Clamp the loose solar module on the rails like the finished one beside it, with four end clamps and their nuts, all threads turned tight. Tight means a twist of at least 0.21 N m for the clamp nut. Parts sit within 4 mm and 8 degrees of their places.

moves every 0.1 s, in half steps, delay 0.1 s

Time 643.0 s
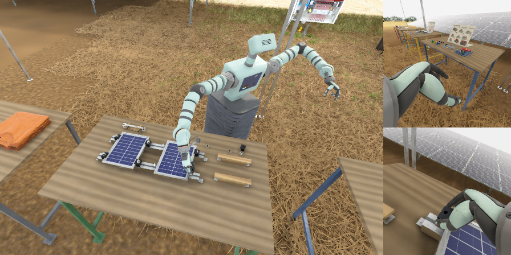C544 R508719392542590487478497403019t515517604i512559605m505538553e511657487 L754692534461571441416499554034t513493605i513429605m505464563e723648640

hold
R499504502
R497500501
R497496501
R499494502t497519495
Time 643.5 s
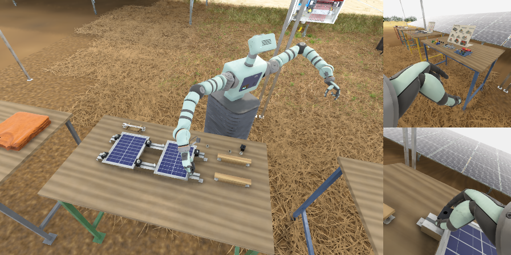C544 R508718392542590488478497403019t514516604i512559605m505538553e511657487 L754692534461571441416499554034t513493605i513429605m505464563e723648640

R499494502
R499494502
hold
Rt502520495
hold
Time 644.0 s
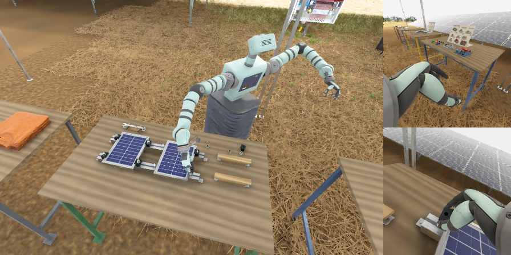C544 R507718392542590488478497403019t510516604i512559605m505538553e511657487 L753692534462571441416499554034t513493605i513429605m505464563e723648640

hold
R500496504501500498500
R502498505
R502500505499500497500
R501502507500500496500
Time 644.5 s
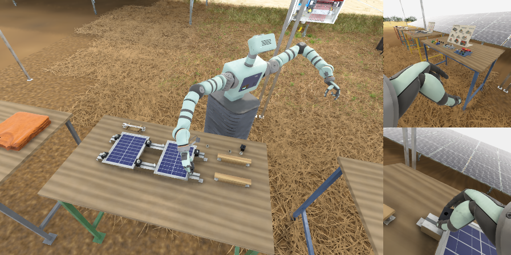C544 R508718392543590488478498402019t510516604i512559605m505538553e511656488 L753692534462571441416499554034t513493605i513429605m505464563e723648640

R502506505
R500508504
R499510502
R499512502
hold
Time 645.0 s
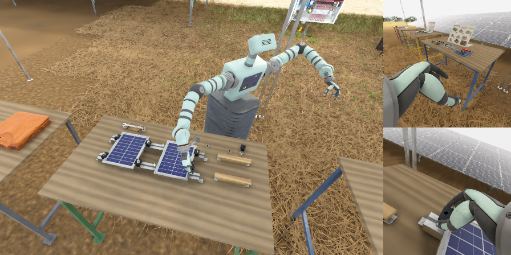C544 R508718393544589488478498403019t512517604i512559605m505538553e511657488 L754692534461571441416499554034t513493605i513429605m505464563e723648640

R499510502502500501500
hold
hold
R499508502
R499506502
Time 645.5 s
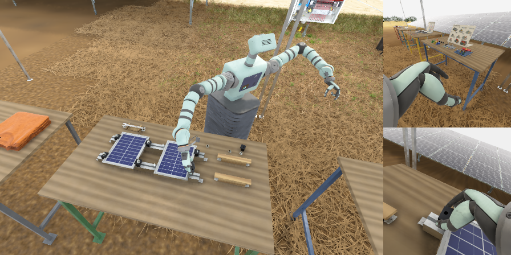C544 R508719393544589488478498403019t512517604i512559605m505538553e511657487 L754692534461571441416499554034t513493605i513429605m505464563e723648640

R497500501
R497496501
R499494502
hold
R498494504
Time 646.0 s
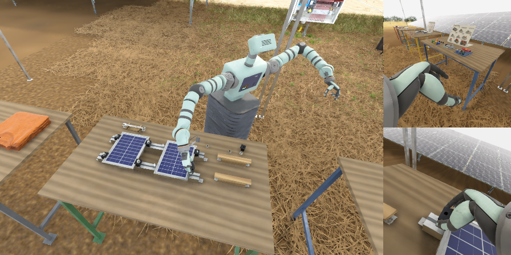C544 R508718393544589489478498403019t512517604i512559605m505538553e510657488 L753692534461571441416499554034t513493605i513429605m505464563e723648640

hold
Rt502519496
hold
hold
R502496501497500501500t503520495
hold
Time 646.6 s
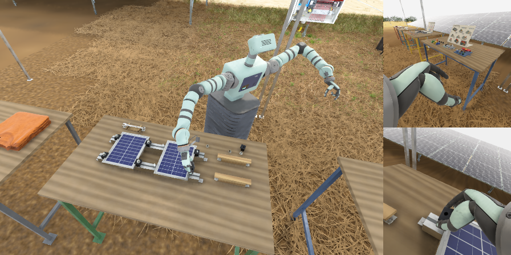C544 R508718393544589488478498403020t511516604i512559605m505538553e510656488 L753692534462571441416499554034t513493605i513429605m505464563e723648640

R502500501499500502500
R500502500499500502500
R499504502
R499506502
R499508502
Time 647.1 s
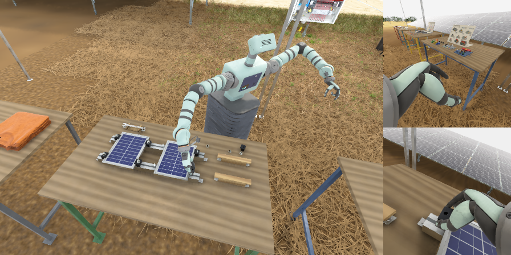C544 R508718393543589487478497403019t512516604i512559605m505538553e510657488 L753692534461571441416499554034t513493605i513429605m505464563e723648640

R499510502
R500510500500500500500
hold
R499508502
hold
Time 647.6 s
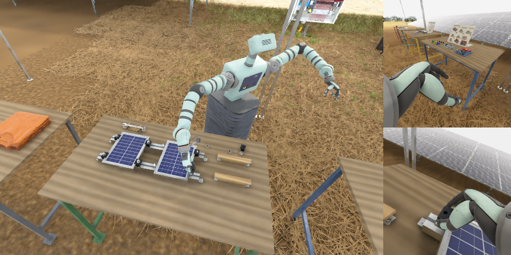C544 R508719393543589487478496403019t515517604i512559605m505538553e511657487 L754692534461571441416499554034t513493605i513429605m505464563e723648640

Rt498519495
R499506502
R499502502
R499498502
R499494502
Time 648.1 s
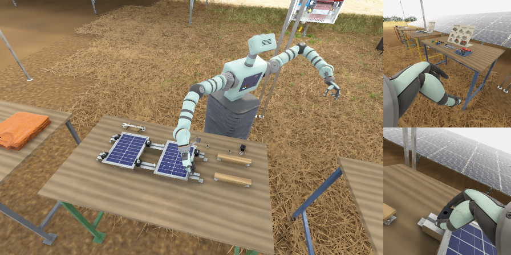C544 R508719393543589487478496403019t514516604i512559605m505538553e510657488 L753692534461571441416499554034t513493605i513429605m505464563e723648640

R499492502
R498492504
R500492504
R501494503
hold
